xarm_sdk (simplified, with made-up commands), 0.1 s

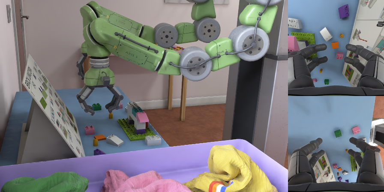R 488 -299 150, 0 0 -100, -98 22 0, 69, tips 19 -43 147, 18 43 146, -18 43 146, -18 -42 146. L 535 30 106, 0 1 -100, 100 1 0, 43, tips 18 30 134, 18 -29 131, -18 -29 131, -18 30 131. Base. Camera 749 996 460, -34 -90 -29, -94 35 3
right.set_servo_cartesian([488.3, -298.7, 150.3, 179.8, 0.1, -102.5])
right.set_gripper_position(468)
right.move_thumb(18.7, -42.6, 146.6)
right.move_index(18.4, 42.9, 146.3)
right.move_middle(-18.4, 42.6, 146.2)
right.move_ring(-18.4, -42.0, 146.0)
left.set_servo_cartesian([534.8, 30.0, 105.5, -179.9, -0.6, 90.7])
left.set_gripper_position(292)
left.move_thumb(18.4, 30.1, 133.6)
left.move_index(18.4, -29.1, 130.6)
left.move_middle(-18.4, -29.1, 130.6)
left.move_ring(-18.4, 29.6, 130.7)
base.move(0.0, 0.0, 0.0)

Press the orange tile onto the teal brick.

right.set_servo_cartesian([488.3, -299.0, 150.2, 179.8, 0.1, -102.5])
right.set_gripper_position(469)
right.move_thumb(18.7, -42.3, 146.6)
right.move_index(18.4, 43.4, 146.2)
right.move_middle(-18.4, 42.1, 146.2)
left.set_servo_cartesian([534.2, 0.2, 73.8, -180.1, -0.2, 97.4])
left.set_gripper_position(306)
left.move_thumb(18.4, 32.8, 132.8)
left.move_index(18.4, -28.7, 130.8)
left.move_middle(-18.4, -28.7, 130.8)
left.move_ring(-18.4, 29.4, 131.0)
